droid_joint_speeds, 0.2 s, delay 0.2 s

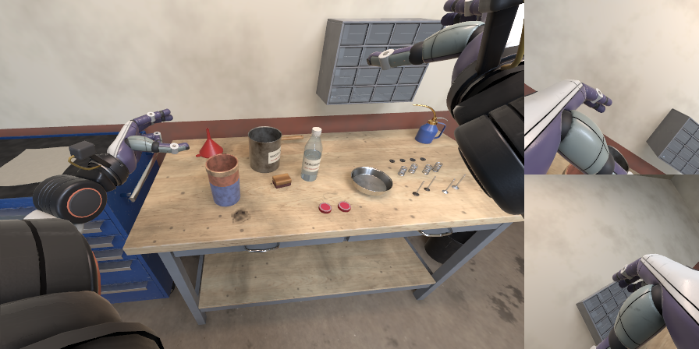R joints 62 14 -52 130 -7 -76 116, 477 109 535, 53 84 -11, 79 -44 43, 93, tips 15 -10 122, 21 103 119, 4 105 123, -13 105 119, -28 101 98. L joints -40 17 60 140 57 -23 69, 304 479 347, 95 -31 -7, -31 -91 -26, 93, tips 15 10 122, 24 -103 119, 6 -105 123, -9 -32 79, -18 -32 71. Torso joints 544. Camera 97 54 565, 60 49 -63, 64 -77 0

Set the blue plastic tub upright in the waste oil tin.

[-0.02, 0.01, -0.01, 0.00, -0.01, 0.01, 0.01, 0.00, 0.000, 0.000, 0.000, 0.000, 0.000, 0.000, 0.000, 0.000, 0.000, 0.000, 0.000, 0.000, 0.000, 0.000, 0.000, 0.35, 0.56, -0.21, -0.14, -0.07, -0.82, -0.39, 0.00, 0.000, 0.000, 0.000, 0.000, 0.000, 0.000, 0.000, 0.000, 0.000, 0.000, 0.000, 0.000, 0.000, 0.000, 0.000, 0.006]
